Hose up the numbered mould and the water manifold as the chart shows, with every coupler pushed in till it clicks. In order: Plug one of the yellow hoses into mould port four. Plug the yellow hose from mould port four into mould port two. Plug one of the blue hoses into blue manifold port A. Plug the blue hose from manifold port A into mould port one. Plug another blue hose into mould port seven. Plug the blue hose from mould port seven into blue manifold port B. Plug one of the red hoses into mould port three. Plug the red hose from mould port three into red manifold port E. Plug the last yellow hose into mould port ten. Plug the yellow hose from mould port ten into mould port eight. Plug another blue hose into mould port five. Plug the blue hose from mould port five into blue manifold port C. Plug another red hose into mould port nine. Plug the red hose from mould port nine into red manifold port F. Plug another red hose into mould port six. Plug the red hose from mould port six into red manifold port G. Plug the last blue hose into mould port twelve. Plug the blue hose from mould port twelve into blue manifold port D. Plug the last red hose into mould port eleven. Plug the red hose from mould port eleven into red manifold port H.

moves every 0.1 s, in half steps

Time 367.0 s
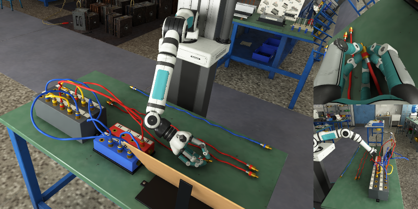C536 R558695432582537456467593518020t500476645i516495646m509512645r491512645l486495646e528601533

Rt500506497
Ri485505492m493492494l515505491
hold
Rt500503499
R500494503497500503500
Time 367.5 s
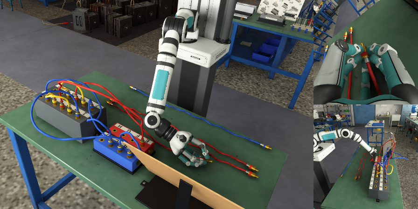C536 R558695432582537456467593518017t500479644i515495646m509511644r491511644l486495646e528601533

R501472504491498520500i485506491
R500446506487494538500r508492494
R493432510487488549500m493493495l515506490
R481438518489484555500
R469448525493480556500
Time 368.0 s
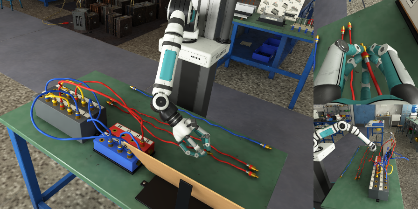C536 R556684433568559457437577505017t500479644i515496646m509511644r491511644l486496646e533580538

R457460533499476557500
R447472540501472555500
R441480546503466552500
R436484549505464551500
R434484550504462550500t500502499
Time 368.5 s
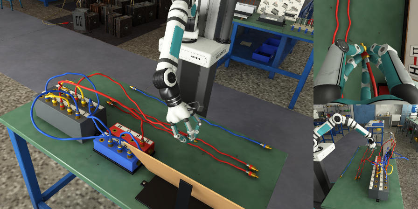C536 R541677444542587472409538482017t500479644i515496646m509511644r491511644l486496646e536566546

R434484550501458547500m492493495
R436486551498456547500
R436488551495456547500
R436488551492456547500t500505498i485504492m493490494r508490494l515505492
R434488553489456549500
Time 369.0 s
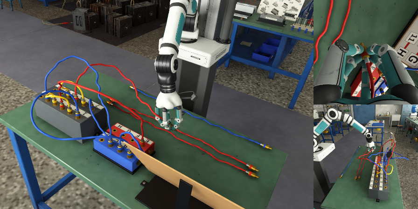C536 R523674457511597478416497446017t500479644i515496646m509511645r491511644l486496646e537555555

R436488551486458552500l515505491
R441490543488464551500i484505491m492491493l516505491
R444492535489470547500
R446496522489474541500
R445498501490480535500l516506490
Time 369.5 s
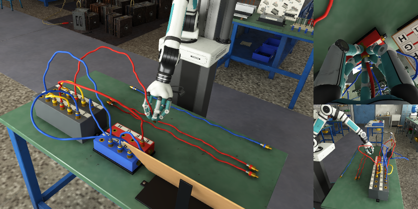C536 R506671466478591465447459425016t500479644i515495647m509511645r491510645l486495647e539546565

R442502484490486530500
R443504467488490522500t500505498
R447506451487496515500
R453506446487500510500
R460506447490502504500
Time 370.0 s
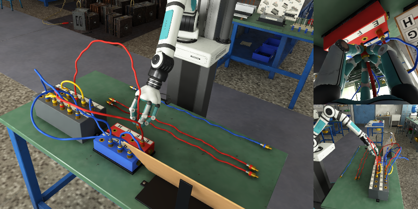C536 R492672454466582454462443427016t500479644i515495647m509510644r491510645l486495647e535552559

R469504463493502501500
R485502487496500501500
hold
R501498504
hold
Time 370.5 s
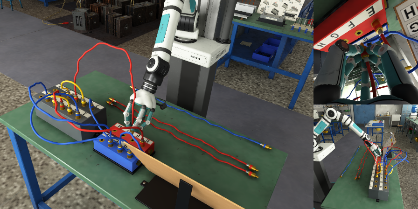C536 R488672449465580451463440429016t500479644i515495647m509510644r491510645l486495647e533555556

hold
hold
Rt500506498
R501502507
Rm492491493r509490493
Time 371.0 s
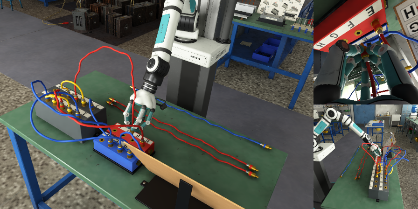C536 R488672449465580451463440429015t500480645i515495647m509510645r491510645l486495647e533555556

R501502504t500506497i483505491m492490493l517506490
hold
hold
hold
hold
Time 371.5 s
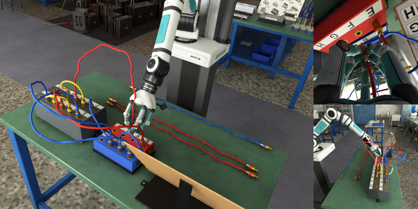C536 R488672449465580451463440429015t500480645i515495647m509510645r491510645l486495647e533555556

hold
R499510504504500499500
R500520503507500496500
R499526501509500494500
R499522501509500494500
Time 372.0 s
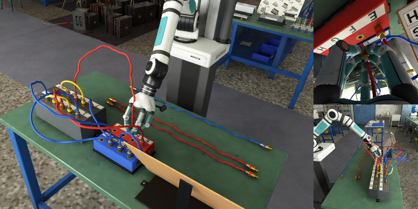C536 R487676449467583455461444427015t500480644i515495647m509510645r491510645l486495647e532558554

R500518503
R501514504
R501512504
R501510504
R501510504
